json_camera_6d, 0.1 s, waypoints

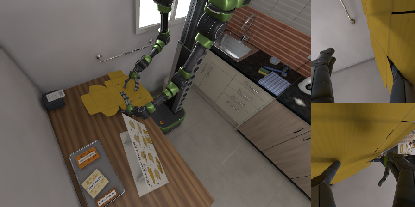R -218 -134 1232, -24 97 -3, 86 20 -46, 110, tips 0 -64 145, 12 63 147, -12 63 147. L -275 -18 1094, -73 -61 30, -44 76 48, 126, tips 0 75 145, 12 -74 147, -12 -74 147. Base. Camera 1834, 11 -57 -81
{"right": {"position": [-0.218, -0.134, 1.232], "rotation": [0.440, 0.139, 0.887, 0.865, 0.202, -0.460], "gripper": 0.110, "thumb": [0.000, -0.064, 0.145], "index": [0.012, 0.063, 0.147], "middle": [-0.012, 0.063, 0.147]}, "left": {"position": [-0.275, -0.018, 1.094], "rotation": [0.523, -0.214, 0.825, -0.439, 0.762, 0.476], "gripper": 0.126, "thumb": [0.000, 0.075, 0.145], "index": [0.012, -0.074, 0.147], "middle": [-0.012, -0.074, 0.147]}, "base": [0.000, 0.000, 0.000]}

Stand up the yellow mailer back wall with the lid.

{"right": {"position": [-0.222, -0.123, 1.247], "rotation": [0.439, 0.139, 0.888, 0.863, 0.210, -0.459], "gripper": 0.109, "thumb": [0.000, -0.063, 0.145], "index": [0.012, 0.063, 0.147], "middle": [-0.012, 0.063, 0.147]}, "left": {"position": [-0.264, -0.029, 1.087], "rotation": [0.524, -0.214, 0.824, -0.437, 0.763, 0.476], "gripper": 0.126, "thumb": [0.000, 0.074, 0.145], "index": [0.012, -0.074, 0.147], "middle": [-0.012, -0.074, 0.147]}, "base": [0.001, -0.001, 0.000]}
